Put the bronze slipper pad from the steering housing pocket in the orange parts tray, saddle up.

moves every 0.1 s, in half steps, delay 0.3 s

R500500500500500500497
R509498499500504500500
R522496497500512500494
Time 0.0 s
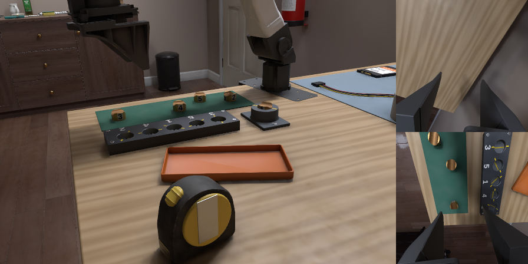C523 R473533398503600501553499415075 L550534272501600502552501415075

R543494498500522500500
R561492495499532502494
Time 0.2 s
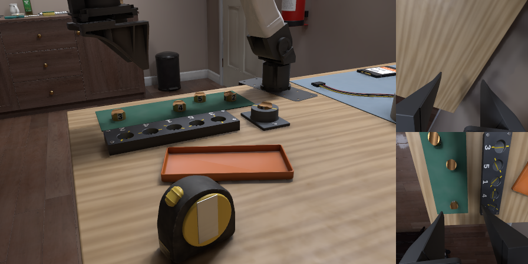C523 R473533398503600501552499415072 L550534272501600502552501415075

R572490495499536504500
R573490495499538504494
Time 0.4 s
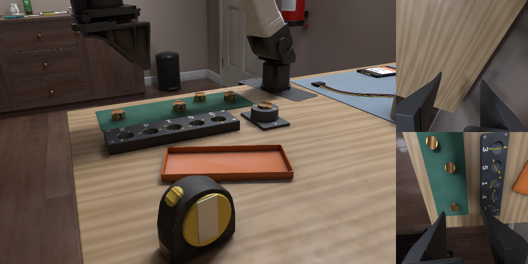C523 R475533398504600502548499412066 L550534272501600502552501415075

R575494496499538504500
R578498495499540502494
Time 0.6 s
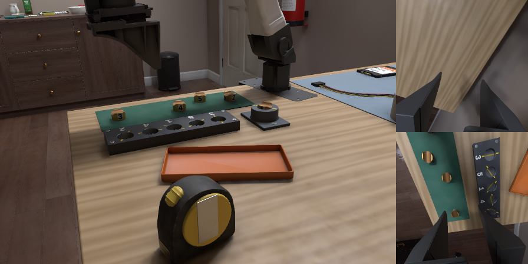C523 R481533398504600501537500407060 L550534272501600502552501415075

R580500496499540502500
R580500496499540502496
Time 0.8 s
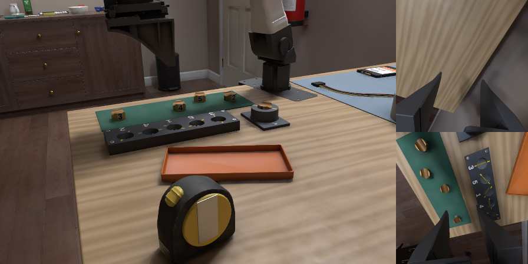C523 R488532397503600501525500403054 L550534272501600502552501415075

R579502497499538502500
R575504496499538502500
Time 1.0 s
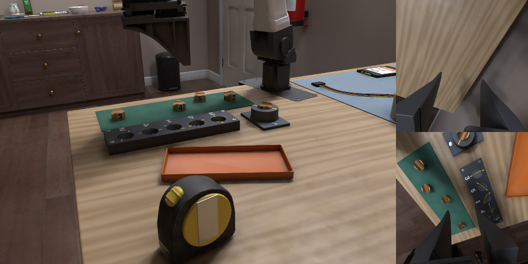C523 R496532397502600501512500401048 L550534272501600502552501415075

R576508494499540502500
R577512492499540502500
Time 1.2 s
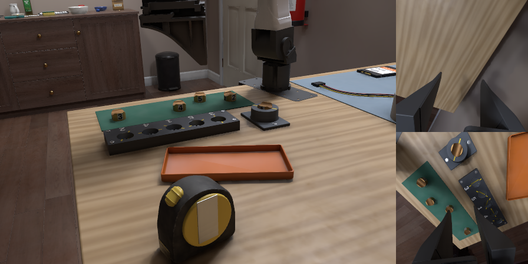C523 R504532396502600500498500400044 L550534272501600502552501415075

R576516494501540503500
R571520497501538503500
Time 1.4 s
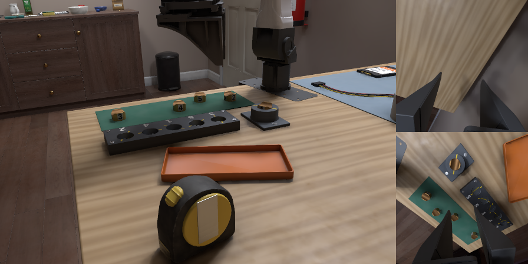C523 R511533396502600500485500401044 L550534272501600502552501415075

R561524500501536503500
R552528503499532502500
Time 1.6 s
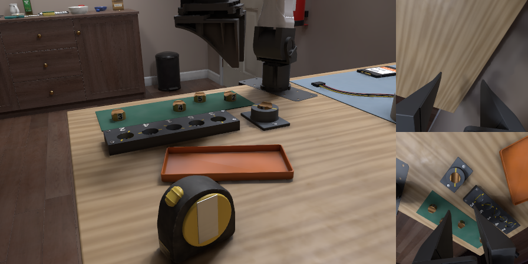C523 R519534395501600500472500404044 L550534272501600502552501415075

R537530502499526502500
R525528502499520502500
